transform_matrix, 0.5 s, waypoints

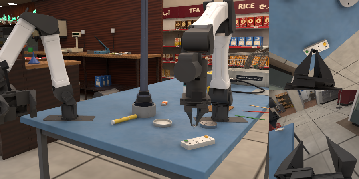R 308 -368 120, 73 62 -28, 64 -77 -3, 75. L 297 153 64, 0 1 -100, 13 99 1, 12. Camera 1051 5 305, -98 -4 -18, -4 100 0
right matrix: 0.236 0.641 0.730 0.308 0.154 -0.767 0.624 -0.368 0.960 -0.035 -0.279 0.120; gripper: 0.075
left matrix: -0.991 0.131 0.000 0.297 0.131 0.991 0.013 0.153 0.002 0.013 -1.000 0.064; gripper: 0.012

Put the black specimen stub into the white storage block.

left matrix: -0.992 0.129 -0.010 0.311 0.128 0.992 0.018 0.150 0.013 0.017 -1.000 0.054; gripper: 0.011
